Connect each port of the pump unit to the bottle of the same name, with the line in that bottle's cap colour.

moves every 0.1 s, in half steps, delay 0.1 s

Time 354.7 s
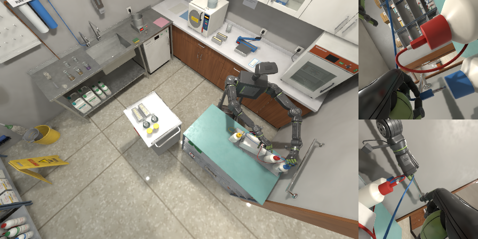C566 R704819314508572431568445451071t515488623i516605624m506543574r490540566l479539560e636791420 L760818276520514403597513522000t517463606i519447608m506455563r489457556l478458551e783796401

R499498508500498500500
hold
R498498506
hold
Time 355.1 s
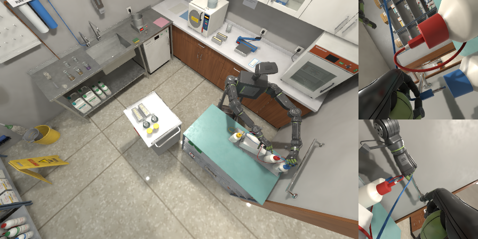C566 R703818314509572431568445452071t515488623i516605624m506543574r490540566l479539560e637789420 L760818276521514403597513522000t517463607i519447608m506455563r489457556l478458551e783796401

hold
hold
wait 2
L500496506
hold
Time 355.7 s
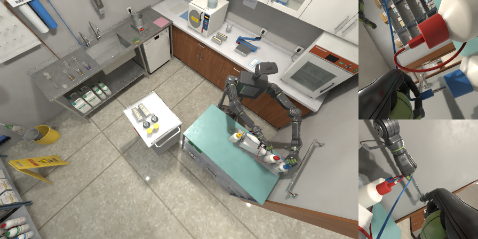C566 R703818314509572431568445452071t515488623i516605624m506543574r490540566l479539560e637788420 L760818276520514403597513522000t517463607i519447608m506455563r489457556l478458551e783796401

hold
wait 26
L498498504
L498500504
L498506504
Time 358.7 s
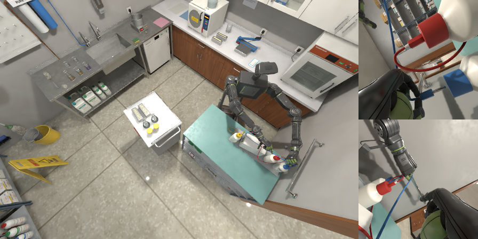C566 R703818314509572431568445452071t515488623i516605624m506543574r490540566l479539560e637788420 L760818276521514403597513522000t517463607i519447608m506455563r489457556l478458551e783796401

L500508504
L498508506
L498510506
L498512506
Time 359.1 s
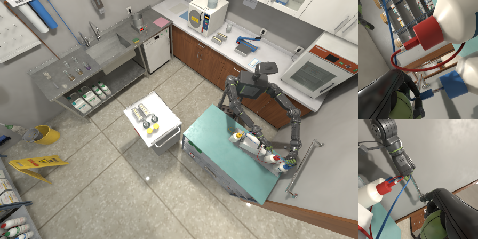C566 R703818313509572431568445452071t515488623i516605624m506543574r490540566l479539560e637788420 L760821276520514403597513522000t517463607i519447608m506455563r489457556l478458551e782798401

L498510506
L498510504
L498514504
L498516504
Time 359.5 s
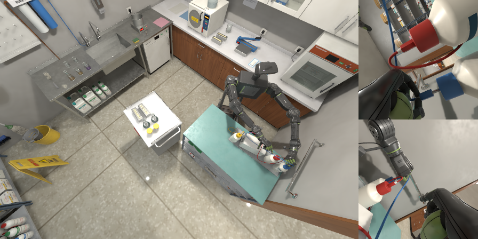C566 R703818314509572431568445452071t515488623i516605624m506543574r490540566l479539560e637788420 L760822276520513403597514522000t516463607i519447608m506455563r489457556l478458551e782799401

L500516504
L500512502
hold
hold
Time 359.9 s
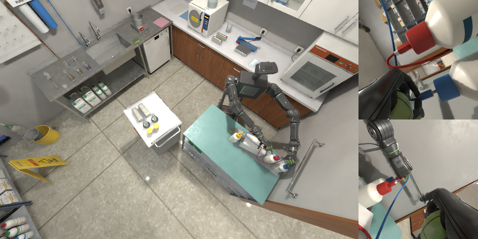C566 R703818314509572431568445452071t515488623i516605624m506543574r490540566l479539560e638789420 L760824276520514403597514522000t516463607i519447608m506455563r489457556l478458551e781800401

hold
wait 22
L500512504
L500518504
L500522504
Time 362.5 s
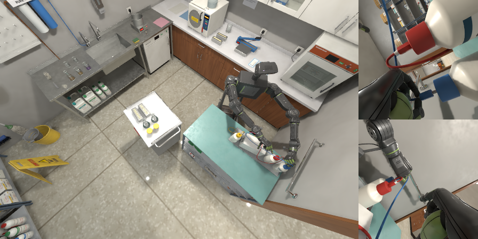C566 R703818314509572431568445452071t515488623i516605624m506543574r490540566l479539560e637789420 L760824276520513403597514522000t516463607i519447608m506455563r489457556l478458551e781801401

L500526504
L500532502
L500536502
L500540502
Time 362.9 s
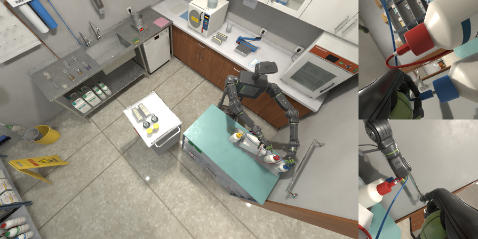C566 R703817314509572431568445452071t515488623i516605624m506543574r490540566l479539560e638789420 L760825277520513403596515522000t515463607i519447608m506455563r489457556l478458551e780802400

L500544502
L498536502
hold
hold
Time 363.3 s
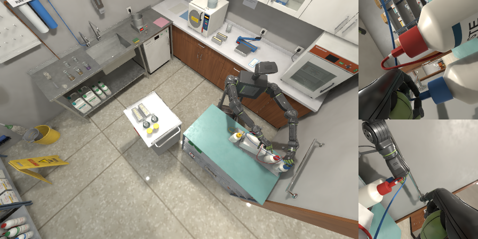C566 R703818314509572431568445452071t515488623i516605624m506543574r490540566l479539560e638789420 L760827276520513403596515522000t515462607i519447608m506455563r489457556l478458551e780803400

hold
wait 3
L498530504
L498532502
hold
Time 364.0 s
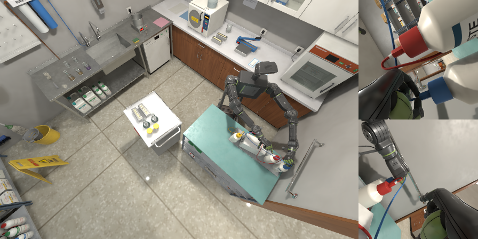C566 R703818314509572431568445452071t515488623i516605624m506543574r490540566l479539560e638789420 L760827276520513403596515522000t515462607i519447608m506455563r489457556l478458551e780804400

hold
hold
hold
L498526504
L498518504
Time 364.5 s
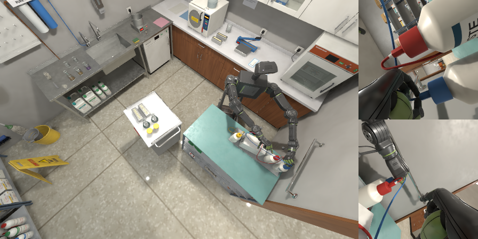C566 R703818314509572431568445452071t515488623i516605624m506543574r490540566l479539560e638789420 L760827277520513403596515522000t515462607i519447608m506455563r489457556l478458551e779804400

L498510502
L498504504
L498496504
L498490504
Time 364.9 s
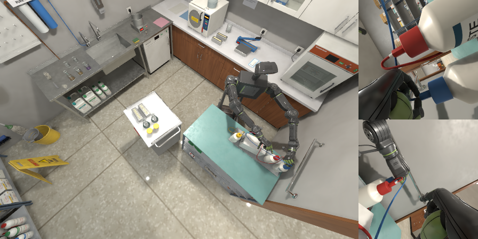C566 R703818314509572431568445452071t515488623i516605624m506543574r490540566l479539560e638789420 L760827276520514403596514522000t516462607i519447608m506455563r489457556l478458551e780803400

L498488504
L498490506t503487492i503513492
Lt502489494i502511494l500500499
Lt503487493i503512493
